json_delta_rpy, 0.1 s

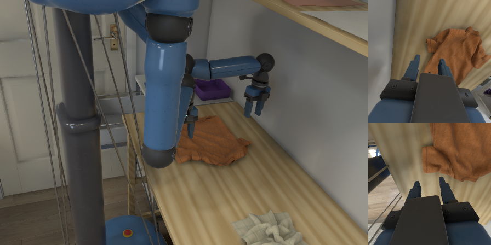R 261 -9 902, 6 0 -100, 100 -4 6, 48. L 585 -1 937, -5 -1 -100, -100 -8 5, 48. Base. Camera -290 -1008 1665, 41 75 -52, 89 -44 7

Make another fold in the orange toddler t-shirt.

{"right": {"position": {"x": 0.1, "y": 0.1, "z": -9.2}}, "left": {"position": {"x": 0.2, "y": 0.0, "z": -9.4}}}
